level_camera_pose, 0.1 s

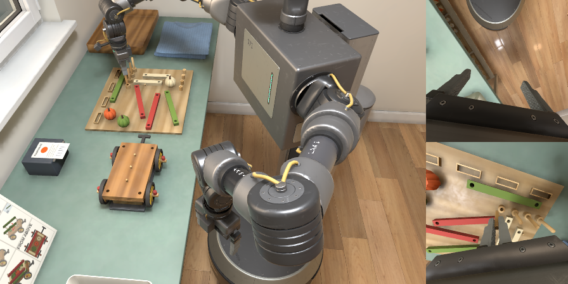R -392 888 1290, 0 100 0, -43 0 90, 9. L 7 821 459, 0 100 0, 69 0 -72, 110. Base. Camera 1761, 0 72 69, 100 0 0
R402722573500600500457500590009 L502705365500600500569500428110 B500500500

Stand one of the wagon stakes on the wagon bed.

R405716560500600500461500592000
